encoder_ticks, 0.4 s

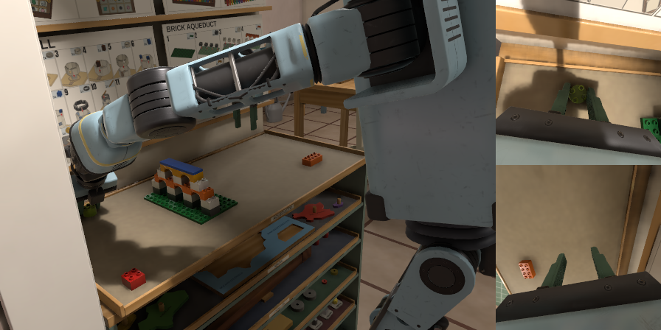R joints 75 17 -62 68 -120 98 128, 561 -139 930, -1 0 -100, 100 8 -1, 47. L joints 85 33 -109 45 103 -26 -4, 686 354 834, 56 -13 -82, -24 -97 0, 31. Torso joints 501. Base. Camera -200 833 1305, 57 -73 -38, -80 -60 -5
2907,2245,1347,2818,678,3157,3499,47,3015,2419,811,2555,3219,1754,2001,31,501,0,0,2048

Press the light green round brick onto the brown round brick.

2906,2246,1347,2820,679,3158,3500,47,3068,2456,761,2648,3155,1760,2114,0,501,0,0,2048
